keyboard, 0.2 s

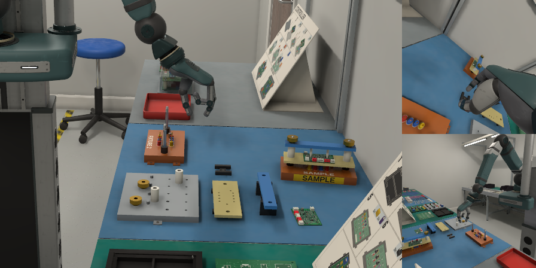R 15 548 1576, 3 100 0, 99 -3 -14, 14, tips 15 26 124, 15 68 125, 6 43 74. Base. Camera 679, 1 36 93, 100 -4 0

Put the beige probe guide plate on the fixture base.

> z4 thumb 0 -4 1 index 1 6 1 middle 0 0 4
